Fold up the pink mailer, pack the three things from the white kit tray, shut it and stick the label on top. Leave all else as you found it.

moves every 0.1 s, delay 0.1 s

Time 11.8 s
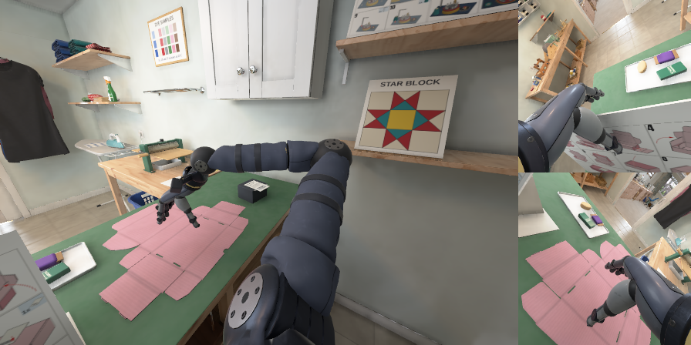C521 R439581358500600500402500519096t515488623i521606624m504606625r487607622l472604602e543529349 L368560273500600500598500482096t515512623i521394624m504394625r487393622l472396602e409541195 E421521

hold
E509502
E533508
E566517
E600525
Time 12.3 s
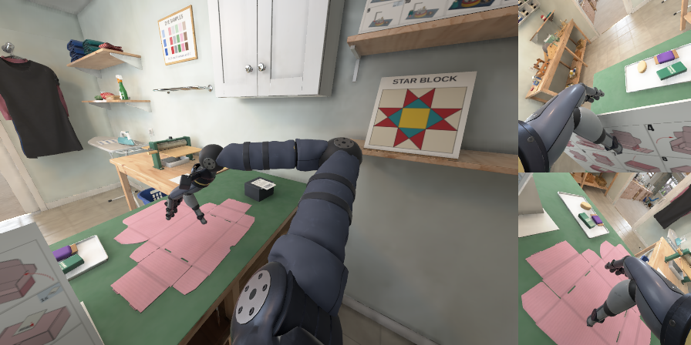C523 R454581364500600500404500529096t515488623i521606624m504606625r487607622l472604602e556528344 L374559288500600500596500471096t515512623i521394624m504394625r487393622l472396602e405540205 E427523

E625532
E636535
E633534
E614529
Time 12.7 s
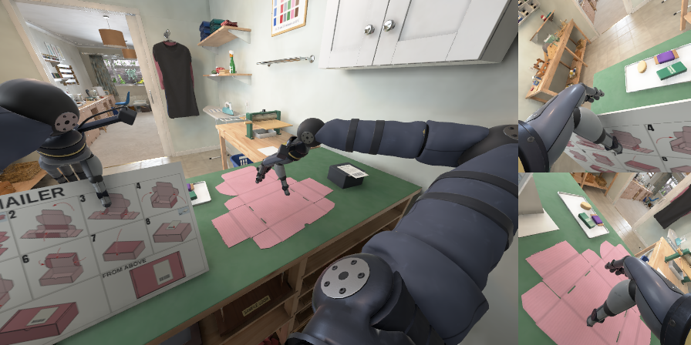C531 R532577369500600500433500575096t515488623i521606624m504606625r487607622l472604602e609525299 L424556345500600500567500425096t515512623i521394624m504394625r487393622l472396602e408537258 E458531

E583521
hold
hold
hold
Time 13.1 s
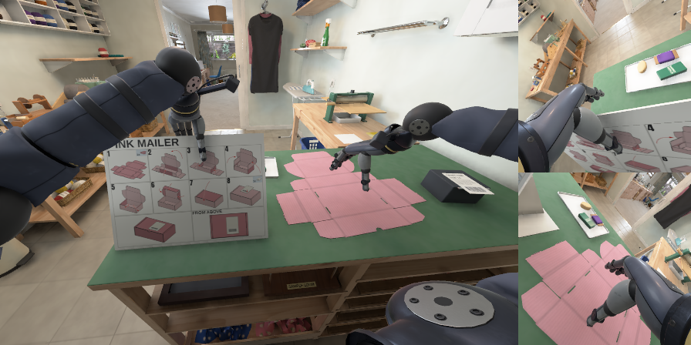C535 R570576356500600500456500590096t515488623i521606624m504606625r487607622l472604602e624524267 L459555362500600500544500410096t515512623i521394624m504394625r487393622l472396602e420535283 E474535

hold
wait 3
R500499500 L500499500
R500494500e500494500 L500494500e500494500
R500487500e500486500 L500486500e500487500
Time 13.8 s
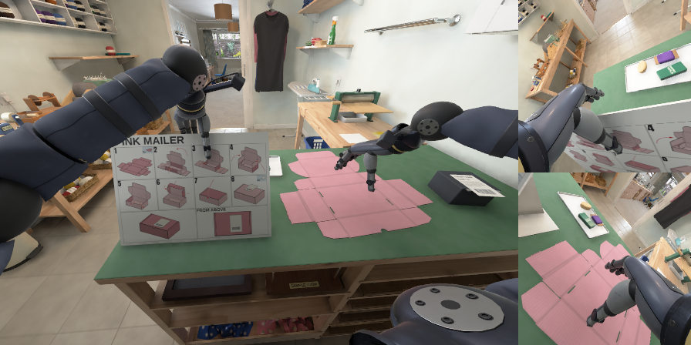C535 R571576355500600500457500590096t515488623i521606624m504606625r487607622l472604602e625524266 L461554363500600500543500410096t515512623i521394624m504394625r487393622l472396602e421535284 E475535

R500479499e500480500 L500479499e500480500
R500474499e500478500 L500475499e501476500
R499471500e500477500 L500472499e501474500
R499474500e500477500 L500474500e501476500
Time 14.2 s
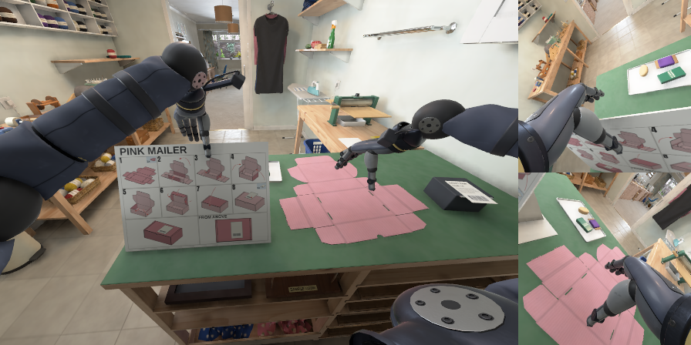C535 R571574355500600500457500591096t515488623i521606624m504606625r487607622l472604602e625525266 L461553363500600500543500410096t515512623i521394624m504394625r487393622l472396602e421536284 E475535

R500479500e500478500 L499478500e500478500
R500480500e500479500 L499480500e500479500
R500479500e500479500 L499479500e500479500
R500479499e500479500 L500479500e500479500
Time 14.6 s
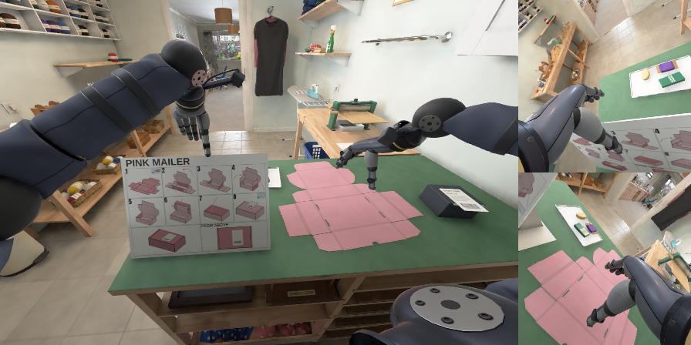C535 R571574355500600500457500590096t515488623i521606624m504606625r487607622l472604602e625523266 L461553363500600500543500410096t515512623i521394624m504394625r487393622l472396602e421534284 E475535

R500480499e500479500 L500480500e500479500
R500483500e500479500 L500484500e499482500
R500489500e500483501 L500489500e498487500
hold
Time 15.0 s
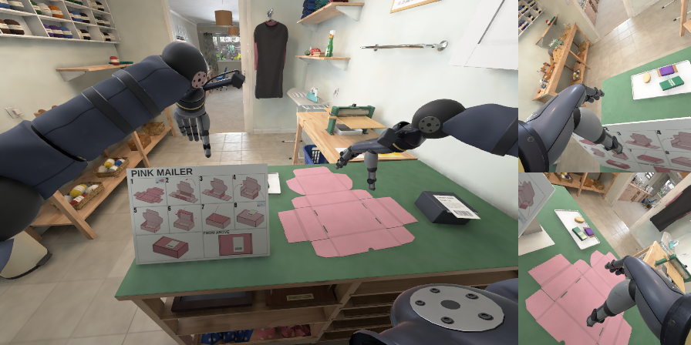C535 R571575355500600500457500591096t515488623i521606624m504606625r487607622l472604602e625524266 L461554363500600500543500410096t515512623i521394624m504394625r487393622l472396602e421536284 E475535

hold
hold
hold
L500499499
L500499490t500498500i500501500m500501500r500503500l500502501
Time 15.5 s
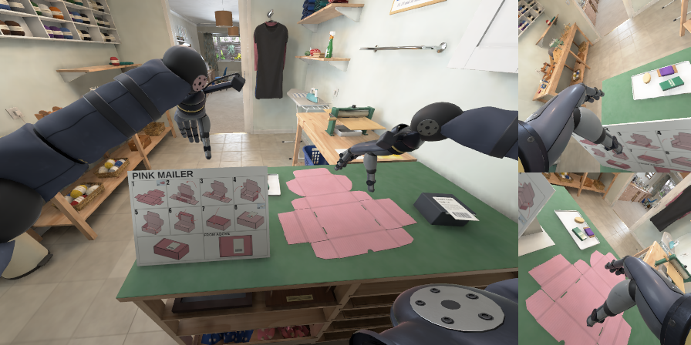C535 R571576355500600500457500590096t515488623i521606624m504606625r487607622l472604602e625524266 L461555363500600500543500410096t515512623i521394624m504394625r487393622l472396602e421535284 E475535

L501496470t500491503i500505502m500503501e480497491
L500495455t500495501i500505501m500505500r500505500l500503502e470484482
R499499499 L496495451t500495501i500504501m500501500e468473475
L492498454t500490502i500506502m500501500r500505500l500504502e470475473
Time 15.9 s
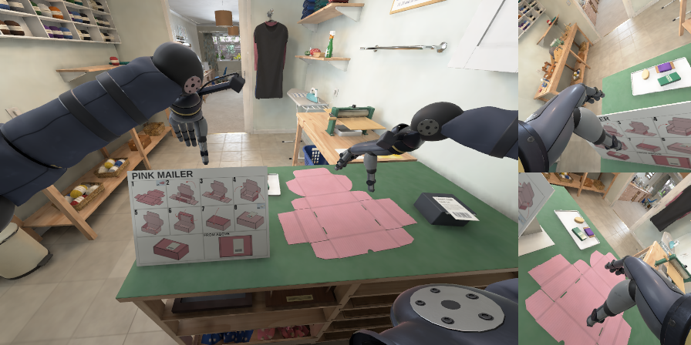C535 R571576355500600500457500590096t515488623i521606624m504606625r487607622l472604602e625524265 L461553350500600501543501410092t515506625i521399626m504397626r488397622l472398604e410530277 E475535

L488500460t500499500i500502500m500504500l500502501e472487477
L484503466499501500500t500492501i500504501m500503500r500505500l500504502
L480506468500503500500t500503499i500498499m500501500r500502500l500499499
L476509468501505500500t500500499i500501499m500504500r500504500l500501501
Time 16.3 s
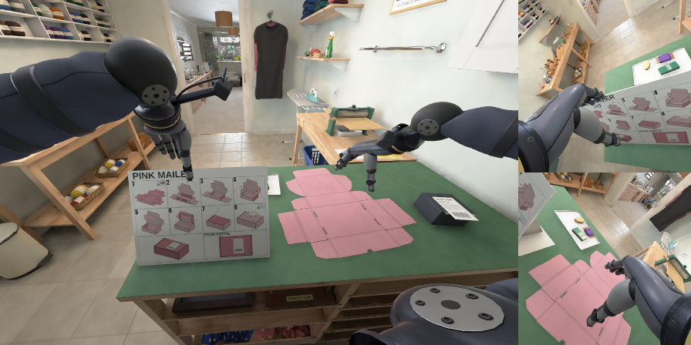C535 R571576355500600500457500590096t515488623i521606624m504606625r487607622l472604602e625524266 L456554333500600501542501409083t515500626i521403626m504400626r488403622l472402606e397528268 E475535

L474512468503506500500t500501499l500501501
L472516468504508501500t500498499i500503499r500505500l500505503
L470521468504510501500t500497500i500504500m500504500r500503500l500502501
L467524469504511501500t500496500i500505500m500504500r500504500l501504502e461524451
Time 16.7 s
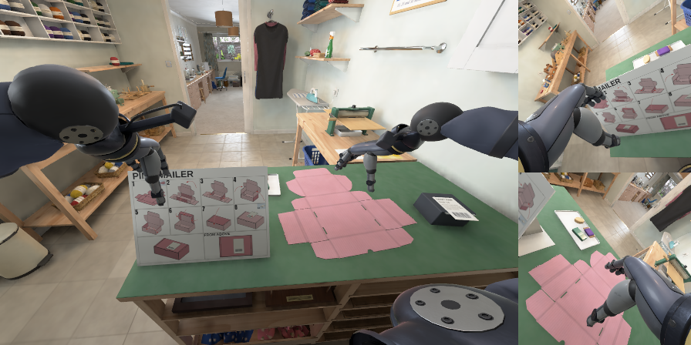C535 R571576355500600500457500590096t515488623i521606624m504606625r487607622l472604602e625524266 L446559322499600506534506406081t515500625i521405625m504404626r488406622l472403606e386533258 E475535

L465527470505512501500i500505500m500505500
L463529471506513501500t500496500i500505500m500505500r500504500
L462530472507514501500m500505500l500503501
L461531474507514502500t500491500i500505500m500502499r500503500l500504501
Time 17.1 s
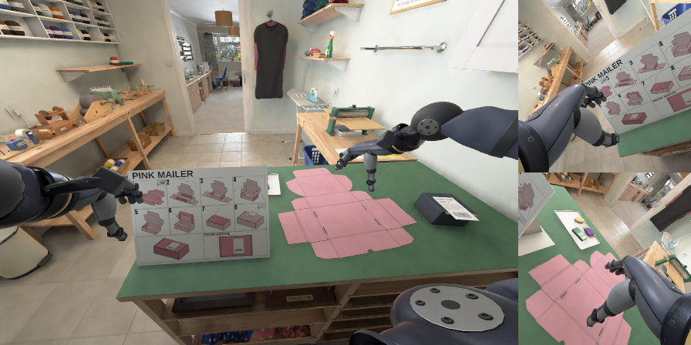C535 R571576355500600500457500590096t515488623i521606624m504606625r487607622l472604602e625524266 L431570309499599514516514402071t515496625i521411625m504409626r488410622l473407608e370545235 E475535

L460532477507514502500t500499500i500502500m500502500
L468527482506512501500t500492500i500504500m500503500
L483514490t500502500i500499500m500502500
Li500499500
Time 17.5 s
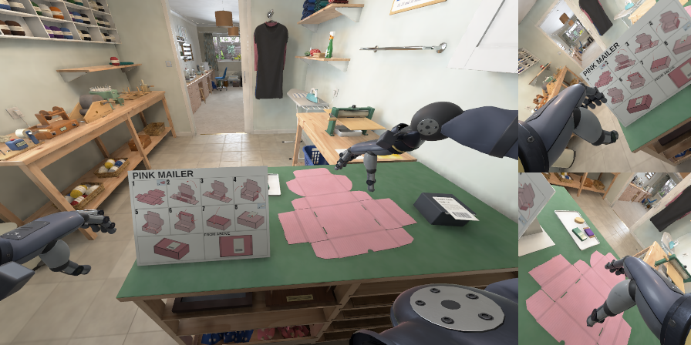C535 R571576355500600500457500590096t515488623i521606624m504606625r487607622l472604602e625524266 L415584300501597525495525403061t515490625i521415625m504413625r488413622l473411609e366557200 E475535

hold
hold
hold
hold
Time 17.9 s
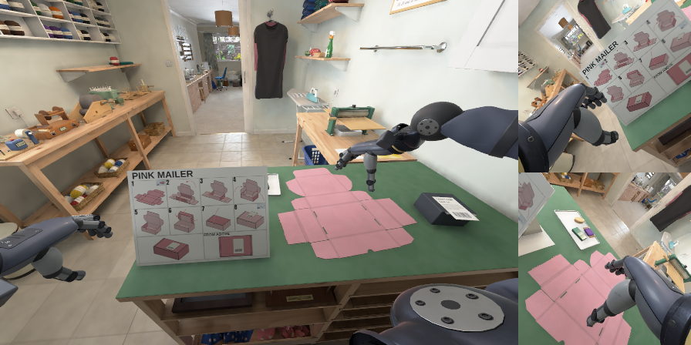C535 R571576355500600500457500590096t515488623i521606624m504606625r487607622l472604602e625524265 L415584299501597524495524403064t515492625i521414625m504414625r488413622l473411609e365557199 E475535

hold
hold
L500500500
R498501500
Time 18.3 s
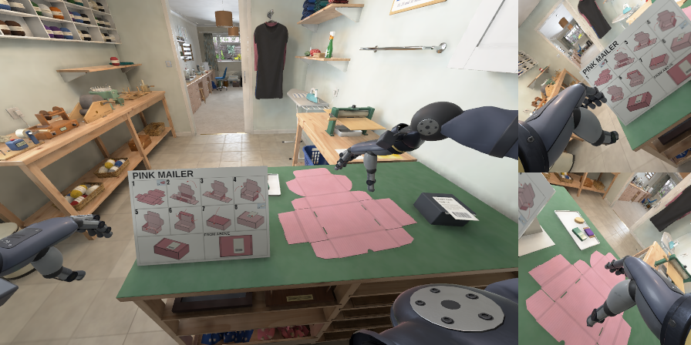C535 R571576355500600500457500590096t515488623i521606624m504606625r487607622l472604602e625524266 L415584299501597524495524403064t515492625i521414625m504414625r488413622l473411609e365557199 E475535

R493504500500498500500
R485509500499495500500e503511513
R477514501499492499500e504518520
R470517501500490499500e503523526 L500500501
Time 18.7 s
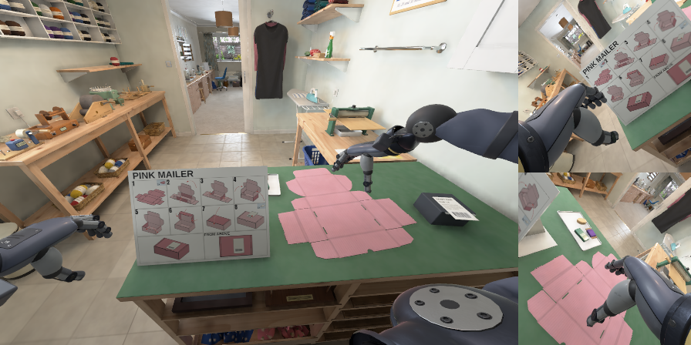C535 R568578355500600499454501589096t515488623i521606624m504606625r487607622l472604602e625526269 L415584299501597525495525403064t515492625i521414625m504414625r488413622l473411609e366557200 E475535

R464519500500489500500e502528530
R458519498501488501500e500533534
R453519497502487501500e497537537
R451516495503487502500e493539537
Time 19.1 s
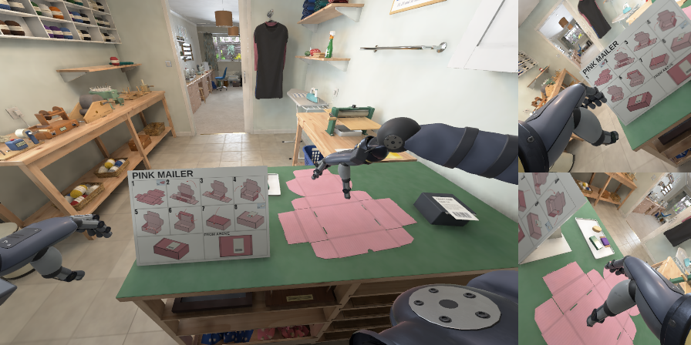C535 R551587355500600500439500579096t515488623i521606624m504606625r487607622l472604602e626541285 L414584299501597524495524403064t515492625i521414625m504414625r488413622l473411609e365557199 E475535

R450514494504488503500
R451509493505489505500
R453505491506490506500
R457502491506492507500
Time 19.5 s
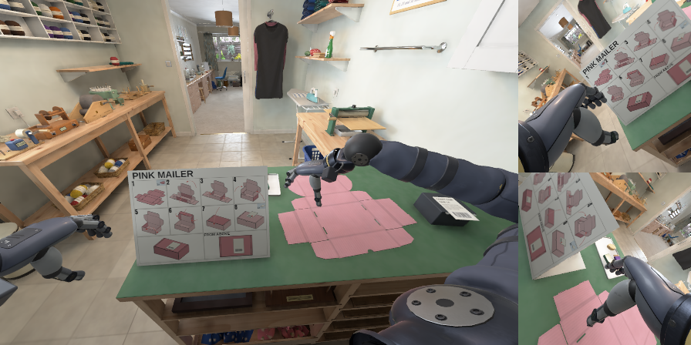C535 R532591353496600505427494568096t515488623i521606624m504606625r487607622l472604602e622556296 L414584299501597524495524403064t515492625i521414625m504414625r488413622l473411609e366557199 E475535

R462499492505494507500e480538522
R468497492505496506500e482537517
R474496493504497506500e485528512
R481496495503498505500e488519508
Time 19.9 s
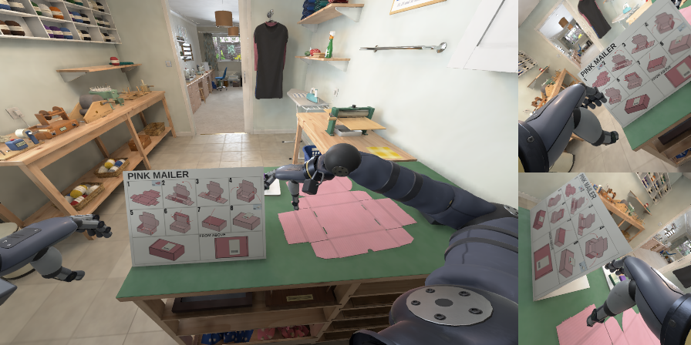C535 R514591349485598513422480560096t515488623i521605624m504606625r487607622l472604602e613574307 L414584299501597524495524403064t515492625i521414625m504414625r488413622l473411609e365557199 E475535

R488497496502499503500e492513505
R494499498
Ri501501500
hold
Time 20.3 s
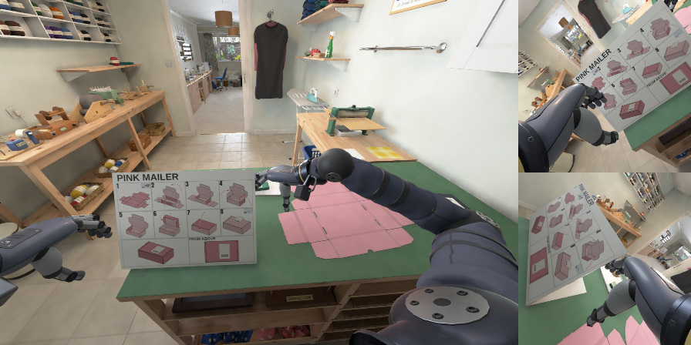C535 R509590348481597515423476559096t515488623i521605624m504606625r487607622l472604602e610578308 L414584299501597524495524403064t515492625i521414625m504414625r488413622l473411609e366557199 E475535

Ri501502500
hold
hold
Re501500500 Le500508502
Le500514503
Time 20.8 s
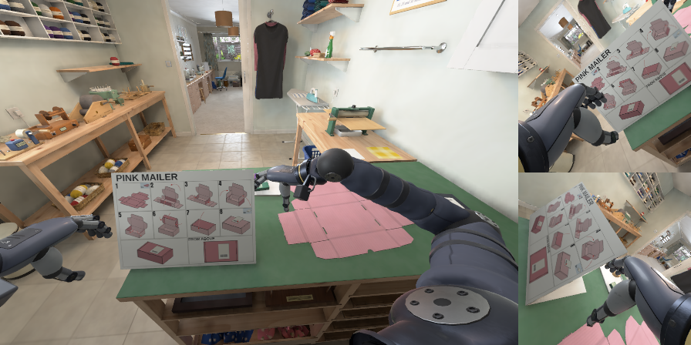C535 R509590348481597515422476558096t515488623i521606624m504606625r487607622l472604602e610578308 L414584299501597524495524403064t515492625i521414625m504414625r488413622l473411609e365558200 E475535

Le500518504
Ri500501500 Le501517506
Le501519506
Le502520507
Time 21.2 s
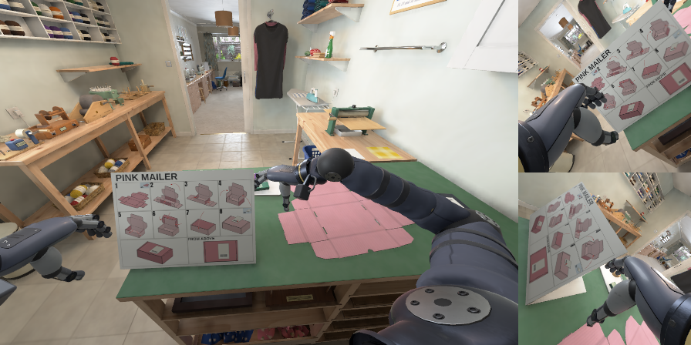C535 R509590348481597515423476558096t515488623i521606624m504606625r487607622l472604602e610578308 L414584299501597524495524403064t515492625i521414625m504414625r488413622l473411609e366563201 E475535

Ri500499500 Le503522508
Le503523508
Ri500499500 Le505526511
Le507529514
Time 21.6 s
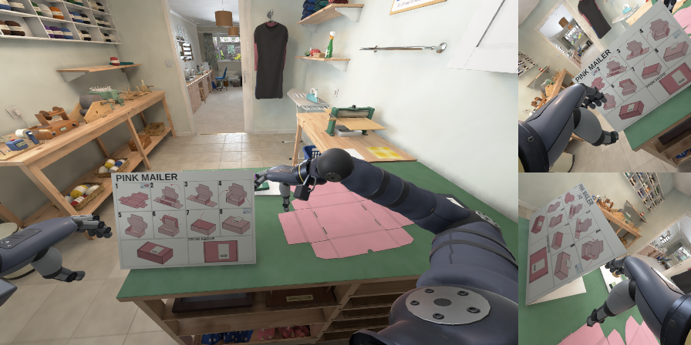C535 R509590348481597515422476558096t515488623i521606624m504606625r487607622l472604602e610578308 L414584299501597524495525403064t515492625i521414625m504414625r488413622l473411609e367572204 E475535

Le509531515
Le511533517
Le514535520
Le513528517
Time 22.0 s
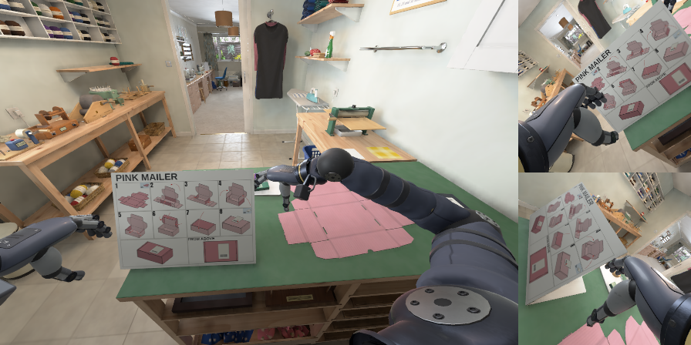C535 R509590348481597515422476558096t515488623i521605624m504606625r487607622l472604602e610578308 L414584299501597525495525403064t515493625i521414625m504414625r488413622l473411609e370585210 E475535

hold
hold
hold
hold
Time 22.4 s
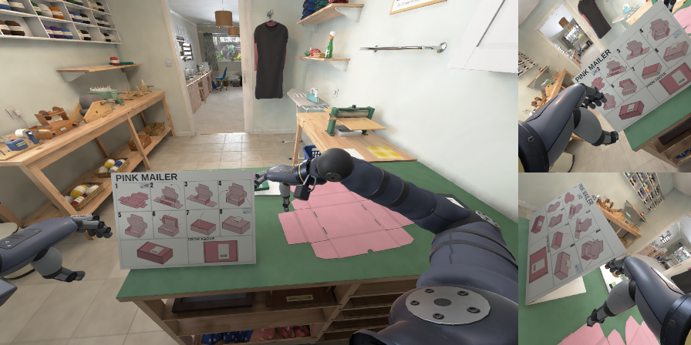C535 R509590348481597515422476558096t515488623i521606624m504606625r487607622l472604602e610578308 L414584299501597524495524403064t515493625i521414625m504414625r488413622l473411609e374593214 E475535

hold
Re498508500
Re492520501
Re487528501
